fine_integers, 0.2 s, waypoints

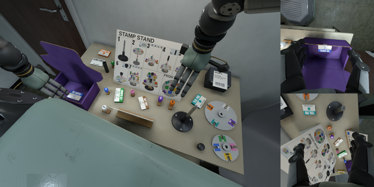R 471 -5 260, 0 0 -100, -98 18 0, 126, tips 0 -75 145, 23 74 147, 0 74 147, -23 74 147. L 213 533 155, 0 -2 -100, -10 100 -2, 116, tips 0 68 145, 23 -67 146, 0 -66 147, -23 -66 147. Base. Head 25 60. Camera 115 31 666, 45 21 -87, 42 -91 0
47059,-457,25975,20149,-24090,84,12610,0,-7530,14509,2303,7363,14674,0,7363,14674,-2303,7364,14674,21308,53299,15465,-1503,31378,-267,11574,0,6764,14515,2303,-6656,14629,0,-6580,14669,-2303,-6623,14661,0,0,0,4366,10438

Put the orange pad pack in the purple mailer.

47015,-588,26016,20155,-24097,89,12610,0,-7528,14510,2303,7360,14675,0,7360,14675,-2303,7360,14675,21289,53181,15543,-1503,31373,-261,11578,0,6818,14526,2303,-6634,14599,0,-6659,14683,-2303,-6631,14690,-130,464,-38,4366,10438
